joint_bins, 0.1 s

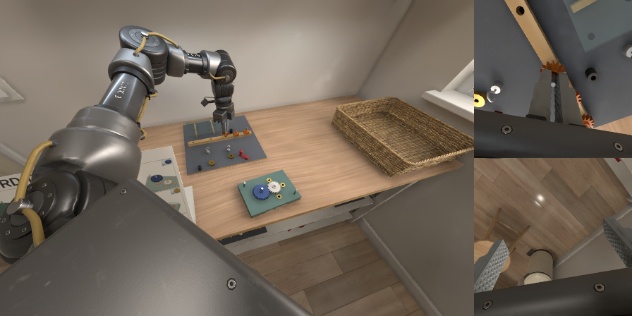R joints 141 49 -123 129 -77 29 -123, 403 -338 1071, -1 0 -100, 96 29 -1, 110. L joints 107 40 -125 77 -69 18 44, 588 424 906, 0 0 -100, 99 14 0, 6. Torso joints 698. Base. Head 33 49. Camera 116 43 1391, 55 36 -75, 55 -83 0

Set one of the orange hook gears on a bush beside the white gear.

128 128 128 128 128 128 128 255 137 126 126 135 125 132 129 1 128 128 128 128 128 128
